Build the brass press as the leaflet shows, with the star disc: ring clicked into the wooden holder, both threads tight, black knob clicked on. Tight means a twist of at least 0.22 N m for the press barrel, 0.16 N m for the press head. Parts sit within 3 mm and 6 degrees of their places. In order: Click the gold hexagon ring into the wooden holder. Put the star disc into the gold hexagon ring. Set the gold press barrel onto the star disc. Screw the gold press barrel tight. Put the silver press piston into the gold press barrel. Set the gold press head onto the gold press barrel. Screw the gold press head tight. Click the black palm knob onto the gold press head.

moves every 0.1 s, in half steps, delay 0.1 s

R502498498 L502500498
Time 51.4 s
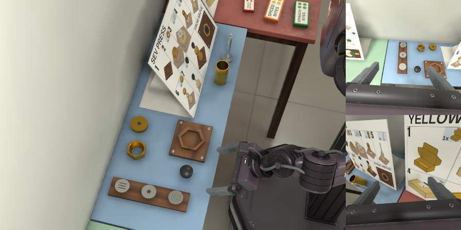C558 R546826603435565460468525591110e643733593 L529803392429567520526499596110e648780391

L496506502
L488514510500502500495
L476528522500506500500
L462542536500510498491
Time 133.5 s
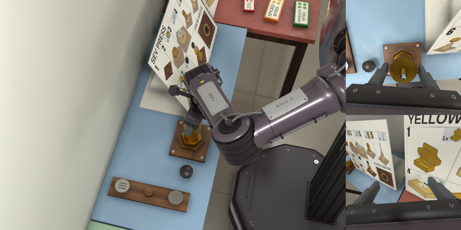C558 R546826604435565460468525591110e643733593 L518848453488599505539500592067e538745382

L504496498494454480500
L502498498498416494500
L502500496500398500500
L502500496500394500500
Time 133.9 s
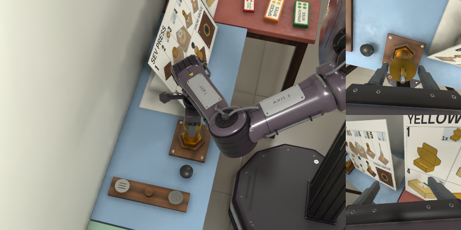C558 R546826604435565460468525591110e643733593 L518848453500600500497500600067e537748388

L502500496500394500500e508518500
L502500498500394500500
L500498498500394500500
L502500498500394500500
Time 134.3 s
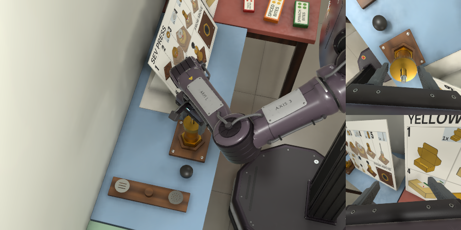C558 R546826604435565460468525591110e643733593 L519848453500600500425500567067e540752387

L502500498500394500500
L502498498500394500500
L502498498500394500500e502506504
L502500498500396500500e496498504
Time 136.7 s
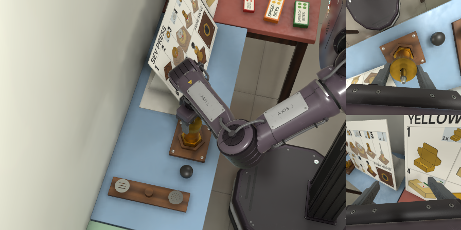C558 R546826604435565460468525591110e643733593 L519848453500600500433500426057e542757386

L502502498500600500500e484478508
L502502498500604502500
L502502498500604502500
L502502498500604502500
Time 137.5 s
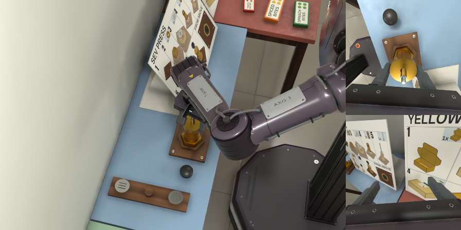C558 R546826604435565460468525591110e643733593 L518848453500600500420500560057e537748388

L502500498500604502500
L502500498502604500500
L502500498502602500500e488474514
L502500498502602500500
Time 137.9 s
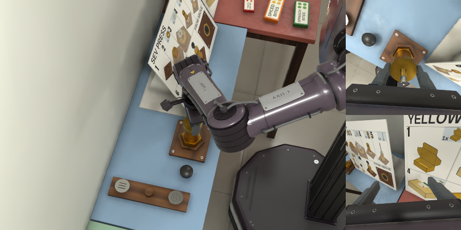C558 R546826604435565460468525591110e643733593 L518848453500600500486500599057e535744390

L502500498502604500500
L502500498502604500500
L502500498502602500500
L502500498502602500500e490472520
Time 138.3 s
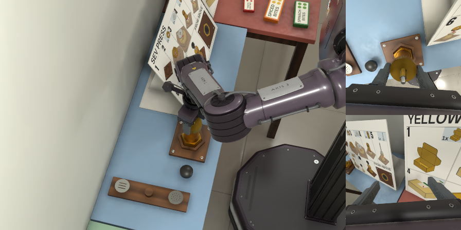C558 R546826604435565460468525591110e643733593 L518849453500600500561500580057e533738393

L502500498502604500500
L502500496500604500500
L502500496500604500500e496490512
L502500496500602500500e500502502
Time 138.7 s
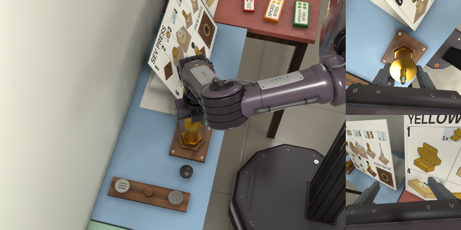C558 R546826604435565460468525591110e643733593 L518849453500600500599500513057e531732397

L502500496500602500500e500502504
L502500496500596500500
L502500496500560500500
hold
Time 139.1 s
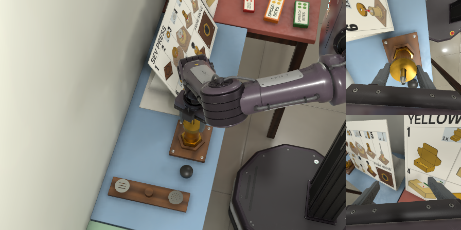C558 R546826604435565460468525591110e643733593 L519849453500600500581500441057e531730397

L500500496500504500500
hold
hold
L500500496500498500510
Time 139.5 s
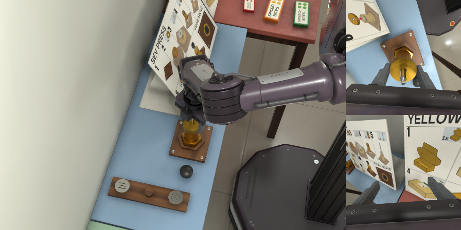C558 R546826604435565460468525591110e643733593 L519849453500600500575500434057e531730398

hold
hold
L502500496500500500500
hold
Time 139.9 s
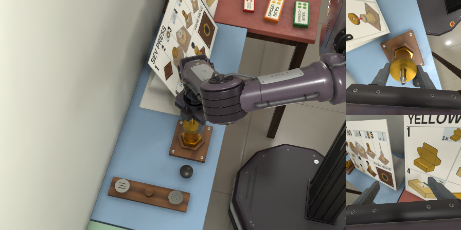C558 R546826604435565460468525591110e643733593 L519849453500600500575500434061e531730398

hold
L500498500500492500500
L500498500500456500500
L502498500500418500500
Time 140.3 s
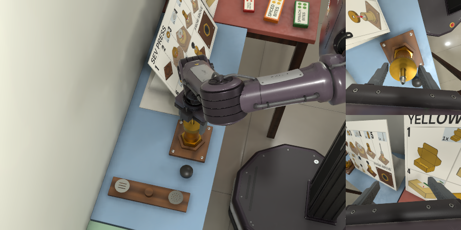C558 R546826604435565460468525591110e643733593 L518849453500600500579500439067e531730398

L504500498500400500500
L502500496500398500500
L502500496500398500500
L500498498500396502500
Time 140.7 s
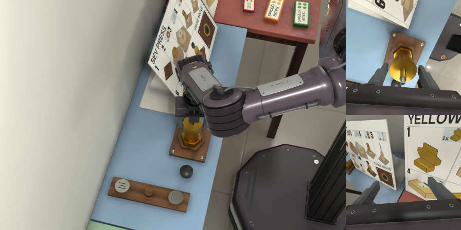C558 R546826604435565460468525591110e643733593 L518849453500600500600500509067e532736394

L500498498500396502500
L502500498502396500500e508522490
L502500498502398500500
L502498498500398500500
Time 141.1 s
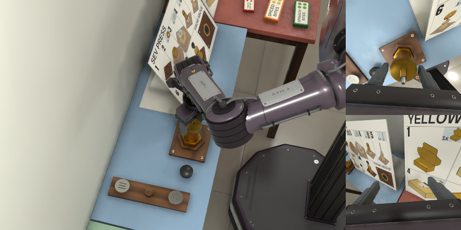C558 R546826604435565460468525591110e643733593 L518849453500600501563500577067e534742391

L502498498500398500500
L502500498500398500500
L502500498500396500500
L502500498500396500500
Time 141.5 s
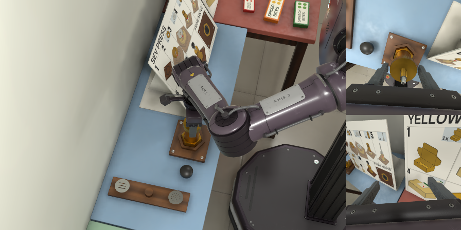C558 R546826604435565460468525591110e643733593 L518849453500600500491500600067e537747388

L502500498500398500500e508518500
L502500498500398500500
L502498496500396500500
L502498498502396500500
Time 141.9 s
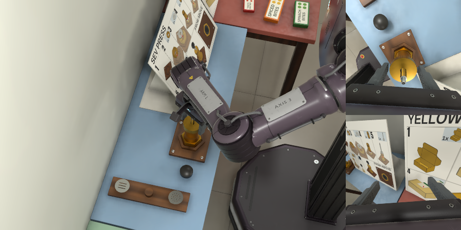C558 R546826604435565460468525591110e643733593 L518849453500600500423500564067e539752387

L500498498502398500500
L502500498500398498500
L502500498500396498500e506516506
L502500498500396500500
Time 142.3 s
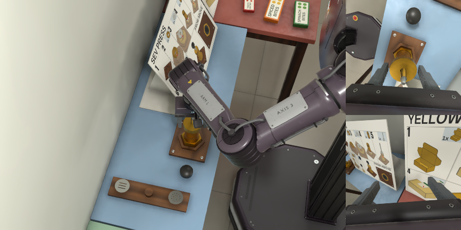C558 R546826604435565460468525591110e643733593 L519849453500600500400500490067e542757386

L500498498500398500500e500504504
L502500496500404500500
L500498498500440500500
hold
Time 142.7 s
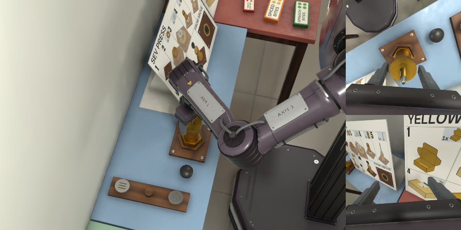C558 R546826604435565460468525591110e643733593 L518849453500600500432500427067e543759386

L502498498
L502498498500500500494
hold
hold
L502500498
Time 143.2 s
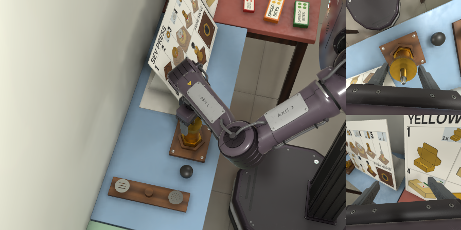C558 R546826604435565460468525591110e643733593 L518849453500600500435500424067e543759386

L502500498500500500494
hold
L502500496500500500494
hold
L502500496500508502500
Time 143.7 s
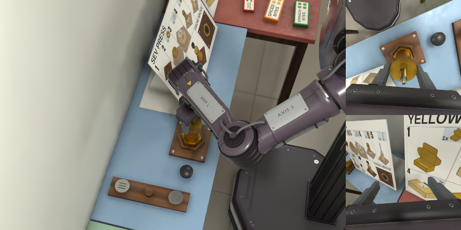C558 R546826604435565460468525591110e643733593 L518849453500600500435500424057e543759387

L502500498500544502500e490484502
L502500498500582500500
L502500496500600500500
L502500496500604500500
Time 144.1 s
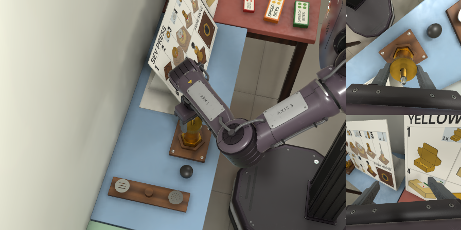C558 R546826604435565460468525591110e643733593 L518849453500600500414500449057e542757387

L502500496500604500500
L502500496500602500500
L502500496500602502500
L502500496500604502500e484474512
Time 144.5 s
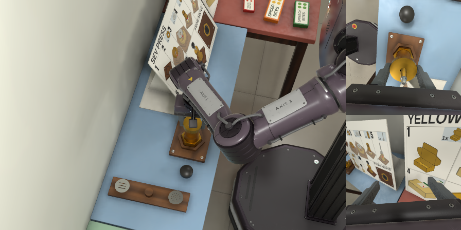C558 R546826604435565460468525591110e643733593 L518849453500600500403500525057e540753387

L502500496500604502500
L500500498500602502500
L500500498500602502500
L500500498500604502500
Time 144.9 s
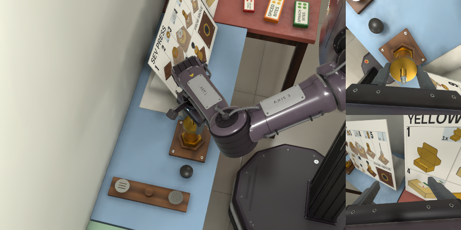C558 R546826604435565460468525591110e643733593 L519849453500600500449500586057e537747389

L500500498500604500500
L500500498500604500500
L500500498500604500500e488472516
L500500498502602500500
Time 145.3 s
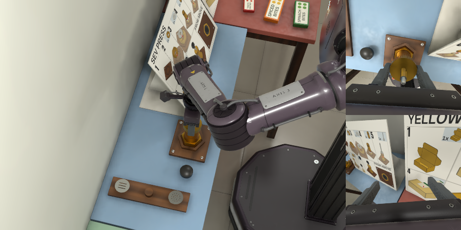C558 R546826604435565460468525591110e643733593 L519849453500600500525500597057e535743391

L500500498502602500500
L502500498502604500500
L502500498502604500500
L502500498500602500500e490472522
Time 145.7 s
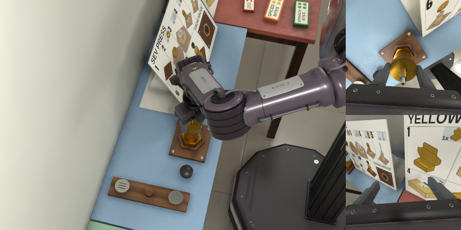C558 R546826604435565460468525591110e643733593 L519849453500600500586500550057e533737393

L502500498500602500500
L502500498500604500500e496488512
L502500498500604500500e498498508
L502500498500596500500e498498508
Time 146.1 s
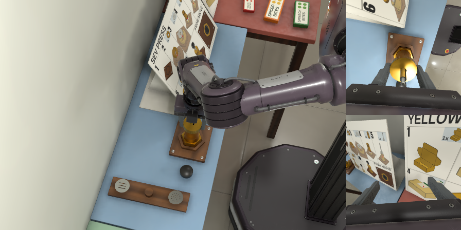C558 R546826604435565460468525591110e643733593 L518849453500600500597500474057e531732397

L502500498500560500500
hold
hold
hold
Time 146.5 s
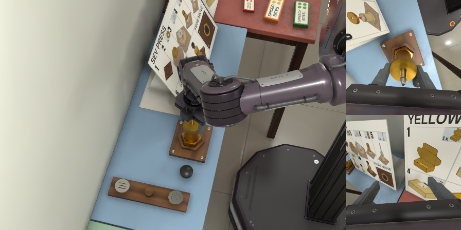C558 R546826604435565460468525591110e643733593 L518849453500600500575500434057e531731397

L502500498500500500510
hold
hold
hold
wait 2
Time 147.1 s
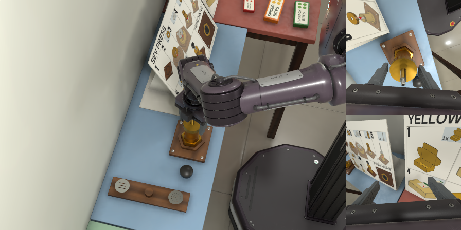C558 R546826604435565460468525591110e643733593 L518849453500600500575500434067e531731397

L502498498500476500500
L502498498502436500500
L500500496502408500500
L500500496500398500500
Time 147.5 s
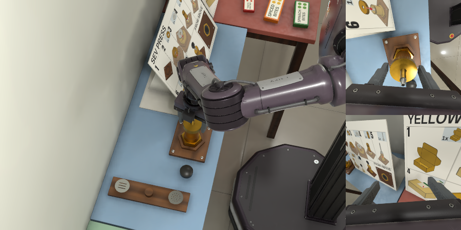C558 R546826604435565460468525591110e643733593 L519849453500600501592500461067e531733396

L502498498500396500500
L502498498500396500500
L502500498500396500500
L502500498500396500500
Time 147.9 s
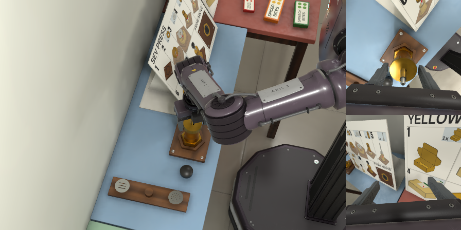C558 R546826604435565460468525591110e643733593 L518849453500600501592500538067e533740392

L502500498500398500500
L500500496500398500500
L502498496500398500500
L502498498500398500500
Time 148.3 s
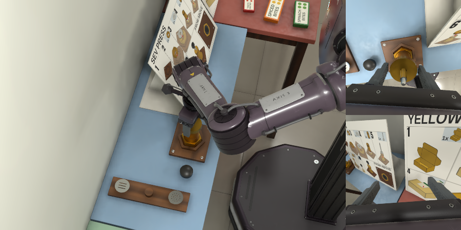C558 R546826604435565460468525591110e643733593 L518849453500600500538500592067e536746389

L502500500500396500500e508520502
L502500498500396500500
L502498498500398500500
L502500498500398500500
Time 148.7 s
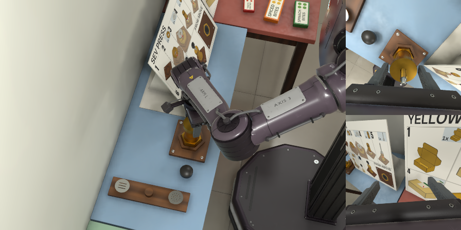C558 R546826604435565460468525591110e643733593 L519849453500600500462500592067e538750388

L500500498500396500500
L502498498500398500500
L502498498500398500500e508516502
L502500498500396500500
